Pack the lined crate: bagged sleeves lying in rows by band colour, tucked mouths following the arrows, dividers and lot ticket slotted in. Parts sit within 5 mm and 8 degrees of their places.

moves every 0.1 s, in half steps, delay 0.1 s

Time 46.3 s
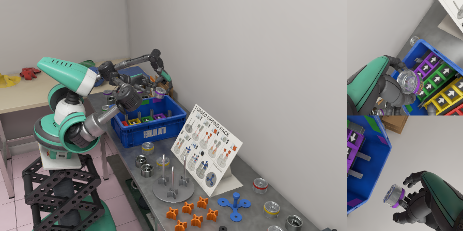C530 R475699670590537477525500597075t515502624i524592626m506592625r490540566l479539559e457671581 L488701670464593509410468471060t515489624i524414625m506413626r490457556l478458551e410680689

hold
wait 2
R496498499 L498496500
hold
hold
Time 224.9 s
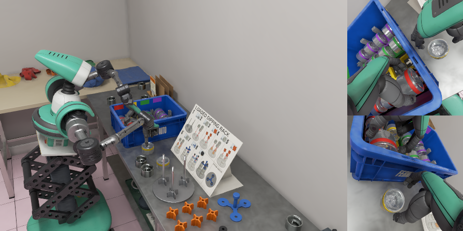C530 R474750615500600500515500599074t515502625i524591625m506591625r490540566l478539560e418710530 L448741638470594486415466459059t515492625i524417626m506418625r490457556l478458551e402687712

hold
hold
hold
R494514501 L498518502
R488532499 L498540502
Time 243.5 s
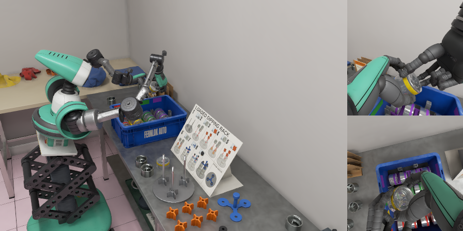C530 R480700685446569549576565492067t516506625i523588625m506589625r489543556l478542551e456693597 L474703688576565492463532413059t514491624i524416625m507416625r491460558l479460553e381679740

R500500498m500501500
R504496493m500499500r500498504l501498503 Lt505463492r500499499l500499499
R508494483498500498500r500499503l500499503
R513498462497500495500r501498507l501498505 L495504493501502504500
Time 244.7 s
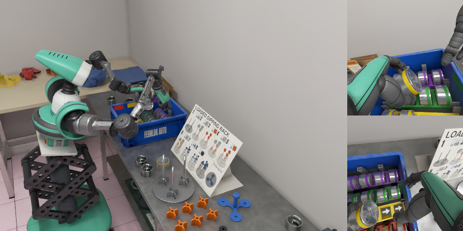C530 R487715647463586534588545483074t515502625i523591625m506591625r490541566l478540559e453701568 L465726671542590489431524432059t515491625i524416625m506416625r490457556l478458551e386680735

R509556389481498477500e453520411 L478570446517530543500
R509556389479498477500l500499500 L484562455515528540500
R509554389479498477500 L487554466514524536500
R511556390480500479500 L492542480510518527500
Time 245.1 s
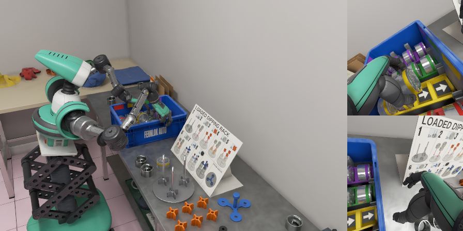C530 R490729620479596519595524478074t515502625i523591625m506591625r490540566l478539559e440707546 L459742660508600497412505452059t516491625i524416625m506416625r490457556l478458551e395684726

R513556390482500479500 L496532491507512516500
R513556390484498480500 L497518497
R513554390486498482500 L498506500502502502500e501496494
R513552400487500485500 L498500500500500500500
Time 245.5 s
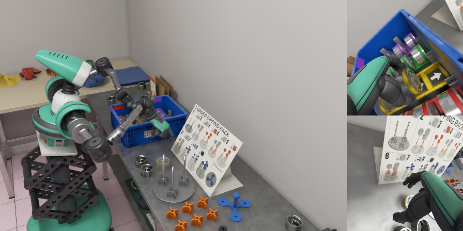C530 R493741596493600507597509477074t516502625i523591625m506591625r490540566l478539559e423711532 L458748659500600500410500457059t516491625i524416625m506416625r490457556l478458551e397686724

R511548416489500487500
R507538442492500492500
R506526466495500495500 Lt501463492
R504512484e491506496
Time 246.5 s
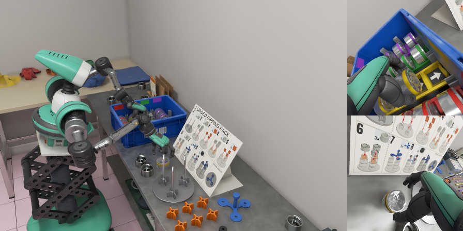C530 R495750582500600500597500477074t515502625i523591625m506591625r490540566l478539559e412712527 L459748659500600500410500457059t515491625i524416625m506416625r490457556l478458551e397686724

R500516500 L500512500
R500530500 L498524500
R500542500 L498534500
R498540500 L498532500
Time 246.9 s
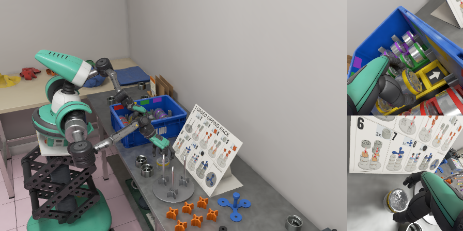C530 R495755582500600500597500477074t516502625i523591625m506591625r490540566l478539559e412712526 L459752659500600500410500457059t515491625i524416625m506416625r490457556l478458551e397687724

R498528500500498498500 L500520500
R498514500t499504500i500495500m500495500 Lt501481498i499509500m500509499
L498500500t500499500i500501500m500501500
Ri500495500m500495500 Lt500501500i500499500m500499500
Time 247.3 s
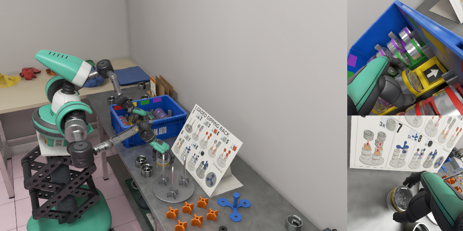C530 R495760582500600500597500477068t515505625i523587625m506588625r490540566l478539559e411712526 L459756659500600500410500457061t515492625i524415626m506416626r490457556l478458551e398690724

Rt500503500i500495500m500495500 Lt500501500i500499500m500499500
Rt500503500i501500500m501500500 Lt500502500i500498500m500498500
Rt500503500i500501500m500501500 L498498500t500503500i500498500m500498500
Rt500502500i500498500m500498500 Lt500504500i500496500m500496500
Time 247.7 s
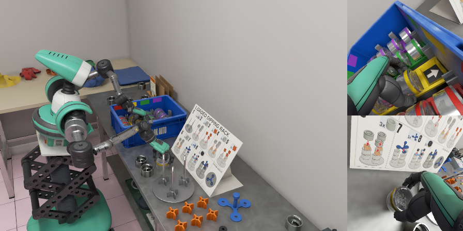C530 R495760582500600500597500477064t515507625i524586625m506587625r490540566l478539559e411712526 L459756659500600500410500457066t515494625i524413625m506413626r490457556l478458551e398690724

Rt501509500i499494500m500493499r500501498l501501498 Li500497500
Rt501516499i499490500m500490499r500500497 Li500499500m500499500r500500501l500500501
Rt501518498m500491498r500500497l501501497 Lt500502500i500501500m500501500
Rt501519498i500490499m500490498r500500497 Li500502500m500502500
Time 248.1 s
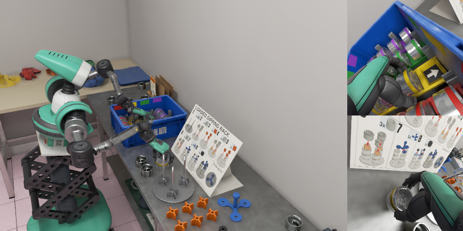C530 R495760582500600500597500477060t515509625i523584626m506584625r490540564l479540557e411712526 L459755659500600500410500457070t515496625i524411625m506410626r490457557l478458551e398690724

Rt501519498r500500497l500500498 Li500502500
Rr500500497l500500498
Rr500500497l500500498 Lt500501499
hold
Rr500501497l500501498
hold
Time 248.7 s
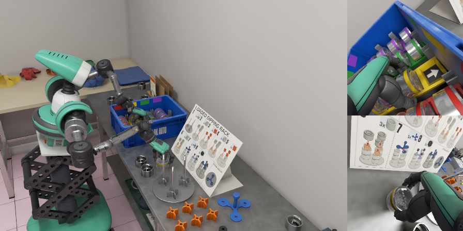C530 R495760582500600500597500477060t515509624i524583625m506584625r490540559l479540554e411712526 L459756659500600500410500457070t515497624i524412625m506412626r490457557l478458551e398690724

hold
R500494500r500501498l500501498 L500494500t500500501
R500484502 L498484500
R498466510502500502500 L499468504498498498500r500501501l500501501
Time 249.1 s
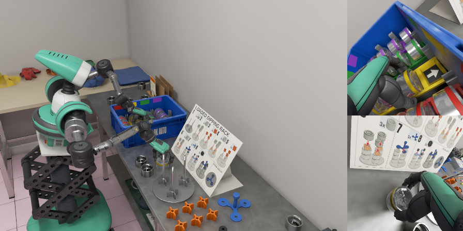C530 R495759582500600501597500477060t515509625i524583625m506584625r490542556l478542551e411712526 L459754659500600500410500457070t515497624i524412625m506412626r490457557l478458551e398689724

R497446524503502505500r499502499 L500450510497494493500t500498500r500501502l501502503
R494430544506502510500 L501434521493488484500t500502500i500496500m500497500r500503504l501502505e474470523
R493422568511500515500 L501424533490482473500t500501500r500502507e464462531
R490420586514500518500 L502420544486476464500l500500503e458468542
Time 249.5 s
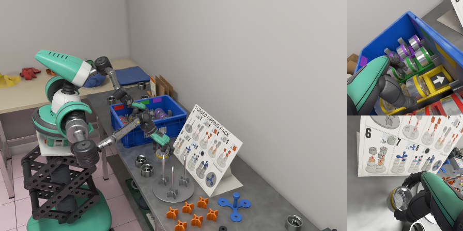C530 R494749589495600504597506477060t515509625i524583625m506584625r490543556l478542551e415712528 L459744661508600497413506452072t515497625i524410626m506411626r490459560l478460555e396686726

R488420598518502521500 L505420548483474459500l500500502e458476542
R487422602517502522500 L506418553483472457500r500500502l500500502e458480540
R487424602517502522500 L508414555483470457500e459482536
R487428602519502523500 L508410553481470457500e463484528
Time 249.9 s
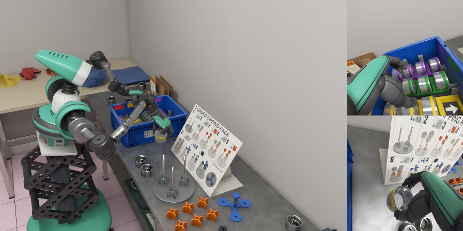C530 R492733609481597517595523478060t515509625i524583625m506584625r490543556l478542551e431709538 L462727671538592489428522434074t515498625i524409625m506409626r490460565l478460558e387680735

R486432604521502523500 L508408553483470457500l501500501e466486525
R484436607521502525500e553470574 L507406551485472458500e469484518
R479446610521502525500e547472574 L502414544486476462500l500501501e475486513
R478450612521502523500e540476577 L501428533488480471500e482488508
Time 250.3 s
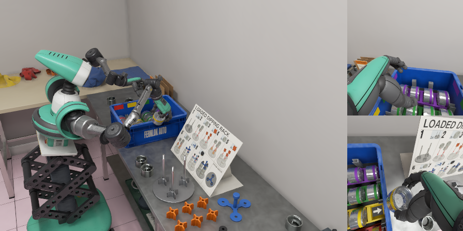C530 R488719632464588531589542481060t515509624i524583625m506584625r490543556l478542551e445704553 L465707682566574489452531418074t515498625i524408625m506409626r490460566l479460559e379677740

R478456614518500519500e536480582 L499454520492486482500e491494502
R479458616515500516500e531478587 L501474513496492489500e496496499
R481458619513502513500e524476590
R479456616511502513500e517472594
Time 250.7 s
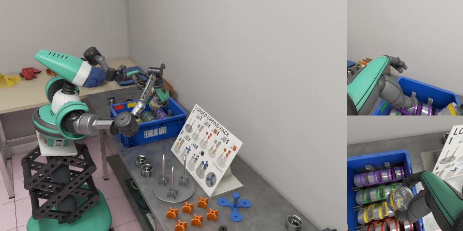C530 R484710657453578541582556487060t515509624i524583625m506584625r490543556l478542551e453699571 L466698686576565492463532413074t515498625i524408625m506409626r490460566l478461560e377675741

R478460614511500513500e511476595
R481464600510500510500e503476585
R486474579508502508500
R490480551
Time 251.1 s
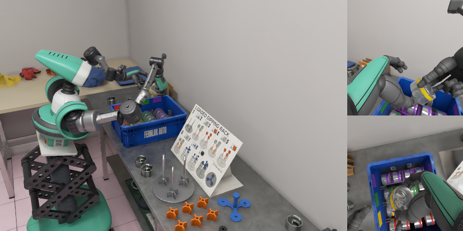C530 R480701682447571547577564491060t515509624i524583625m506585625r490543556l478542551e456693594 L466698687576564492463532413074t515498625i524408625m506409626r490460566l478461560e377675741

R494488525503502503500
R498492508
R500496500502500500500
hold
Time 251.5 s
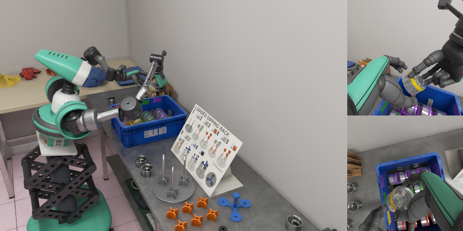C530 R480700685446569548576565491060t515509624i524584625m506585625r490543556l478542551e456692597 L466698687576565492463532413074t515498625i524408625m506409626r490460566l478461560e377675741

hold
L505504503
L515510507
L526520510
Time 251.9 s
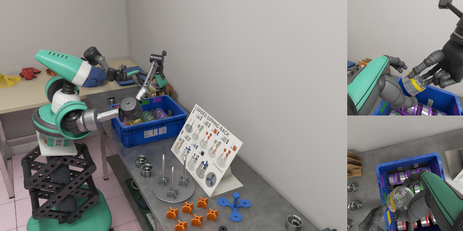C530 R480700685446569548576565492060t515509624i524584625m506585625r490543556l478542551e456692597 L467699687576565492463532413074t515498625i524408625m506409626r490460566l478461560e377676741

L533524510
L527520506
L516512502t500498500i500502500m500502500
Lt500496500i500505500m500505500
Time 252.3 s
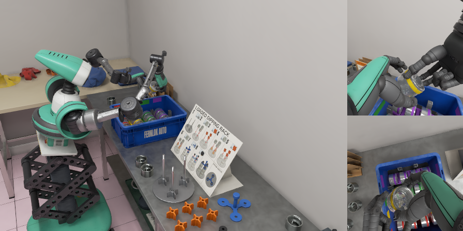C530 R480700685446569548576565492060t515509624i524584625m506585625r490543556l478542551e456692597 L473703689576565492463532413074t515498625i524409625m506409626r490460566l478461560e379678741

hold
L498498500t500496500i500505500m500505500
Lt500496500i500505500m500505500
Lt500496500i500505500m500505500
Lt499500500i499500500m500501500
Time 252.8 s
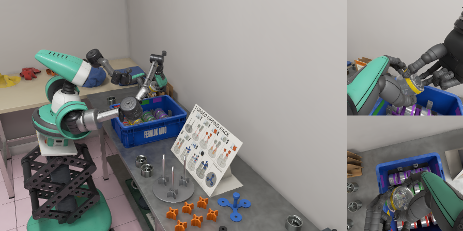C530 R480700685446569548576565492060t514509624i524584625m506585625r490543556l478542551e456692597 L473703689576565492463532413063t515493625i524415625m506416626r490460566l478461560e380679741

Lt500487500i499505500m500506499r500499499l501500499
Rt503519498i498490499 Lt501473497i499512499m500512497r500500497l501500497
Lt502464493i499517498m500517495
R498498500t502514499i499492500m500492499 Lt502466494i499517498r500500497
Rt500505500i500497500m500497500 Lt503465493i499519498m499519496r500500497l501499497
Rt500499500i501500500m500501500
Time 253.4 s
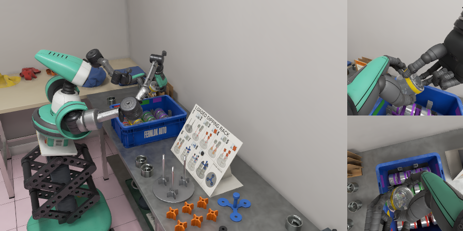C530 R480700685446569548576565492060t515509624i524584625m506585625r490543556l478542551e456692597 L473703689576565492463532413059t515491625i524416625m507417625r490460563l479461557e380679741

Rt500498500i500501500m500501500 Lr500500497
Rt500498500i500501500m500501500 Lr500500497l500500498
Rt500498500i500502500m500502500
Rt500496500i500503500m500503500 Lt503464492r499499498l500500498
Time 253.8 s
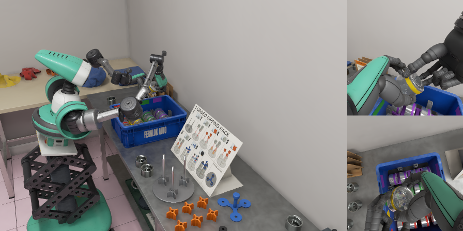C530 R480700685446569548576565492064t515507624i524586625m506587625r490543556l478542551e456692597 L473703689576565492463532413059t515491625i524417626m506417626r491460559l479460554e380679741

Rt500497500i500503500
R498498498
R504494493r500499501l500499501 Lt504464493r500499499l500499499
R508486483499496496500m500499500r500499502 L498496498
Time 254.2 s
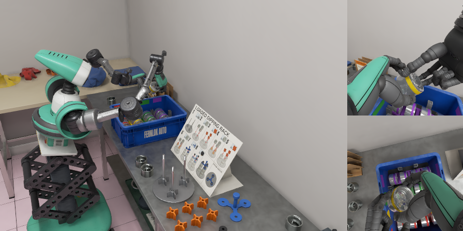C530 R480700685446569548576565492070t515504625i524589625m506590625r490543556l478542551e456692597 L473704689576565492463532413059t514492624i524417626m506418626r490459557l479460552e380679741

R510476463496490489500r500498506l501498505 L498500491501504504500
R512466441494484482500r500499504l501499504 L496504481504508509500t505463493r500499499l500499499
R509458416491476475500r500499507l500500504 L494512466508514518500
R505456399489468469500r500499505l500499504 L491518449512518527500e512484476
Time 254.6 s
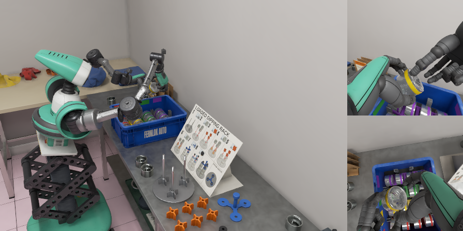C530 R482696678448574543581559495070t515504625i524589625m506589625r490541560l478540555e455691593 L473704687573567491460532414059t514492624i524418626m506418626r490459557l478459551e381679740

R501456389488464464500l501499504e486484427 L489524434514524536500
R500456385488462462500r500500502e475478412 L489528424515528540500
R500456385489462460500e473482414 L489530422517530543500
R499458387486462462500e473496422 L489532422518530545500
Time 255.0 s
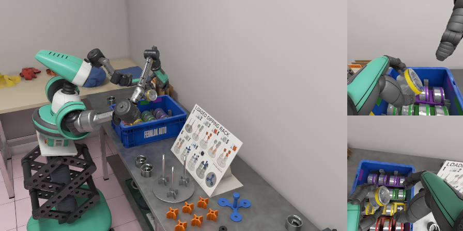C530 R483688655460588525592538513070t515504625i524589625m506589625r490540566l479539559e452687578 L470711674553584488439528426059t515492624i524418626m506418626r490458556l478458551e385676734

R497460387486462462500e474508426 L489532422517530543500
R497460388486462462500e471514428 L491534422517528543500
R498462395488464464500e470514434 L492536426516526539500
R497466405489468469500e472514444 L491540434514524536500
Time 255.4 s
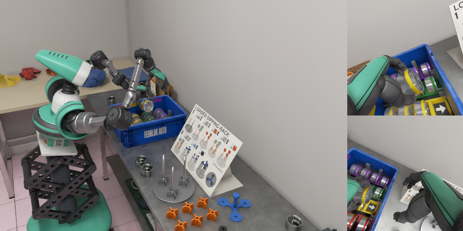C530 R483680631482598509592514536070t515504625i524589625m506589625r490541566l479539559e446688562 L467719658522597492418514444059t516492624i524417626m506418626r490458556l478458551e392676722

R498476430491476477500e478510460 L492534453511518525500
R498482456493484486500 L497528470507512516500
R498492481497492493500 L499516487503506507500
L498508498
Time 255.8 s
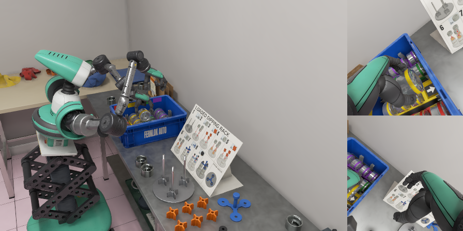C530 R483675614500600500585500552070t515504625i524589625m506589625r490541566l479539559e441690552 L465727647500600500410500457059t516492625i524417626m506418626r490458556l478458551e398679711

hold
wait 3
Lt502463493m500517496r499499500
L500494500
hold
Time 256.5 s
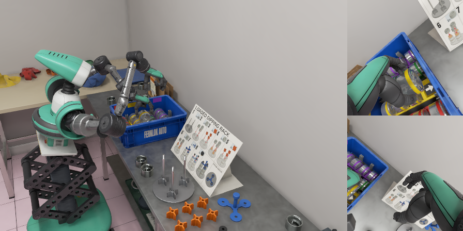C530 R483675614500600501585500552070t515504625i524589625m506589625r490541566l479539559e441690552 L465728647500600500410500457059t516492625i524417626m506418626r490458556l478458551e398679711

hold
hold
L498520502
L498548502
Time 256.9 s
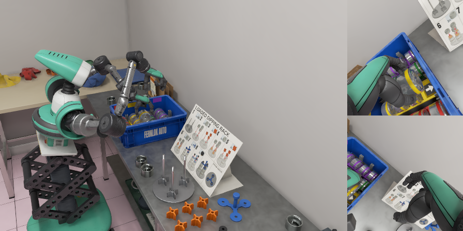C530 R483675614500600501585500552070t515504625i524589625m506589625r490541566l479539559e441690552 L465728647500600500410500457059t516492625i524417626m506418626r489457556l478458551e398679711

L500576502e520550513
L500590498e526574512
L502590492e527584508
L501576488e523578499
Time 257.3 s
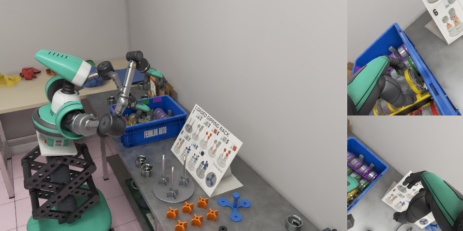C530 R483675614500600501585500552070t515504625i524589625m506589625r490541566l479539559e441690552 L465745647500600500410500457059t516492625i524417626m507418626r489457556l478458551e402689713

L498552489e513552499
R498496500 L495530495500500500500t501472496i499513498m499513497
L494512499t500491500i500505500m500505500
Lt500501500i500499500m500499500
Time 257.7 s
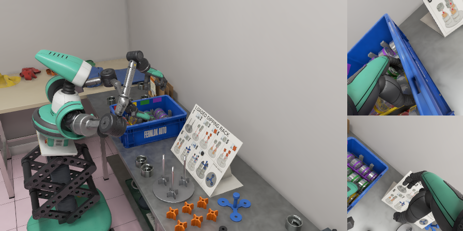C530 R483674614500600501585500552070t515504625i524589625m506589625r490541566l479539559e441690552 L465755646500600500410500457060t516491625i524416626m506417626r489457556l478458551e405701713

Lt500502500
Lt500502500i500499500m500499500
Lt500503500i500498500m500499500
R498498502 Lt500505500i500496500m500496500r500501501l500501501
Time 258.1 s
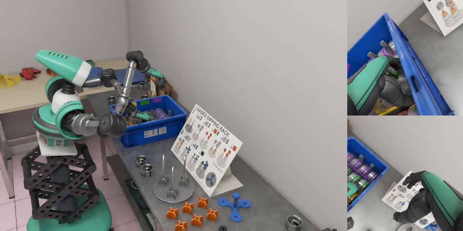C530 R483675614500600501585500552070t515504625i524589625m506589625r490541566l479539559e441690552 L465755646500600500410500457065t516494625i524414626m506414626r489457556l478458551e405700713

R497502512500500498500 L498490500t499502500m500497499r500502504
R498506528501500496500 L498478502t499500500m500498499r500501504l501502505
R497512557504502493500 L495462513i499501500m500500499r500501507l501501504
R495516583507504489500 L489448530500502500500t500498500m500501500
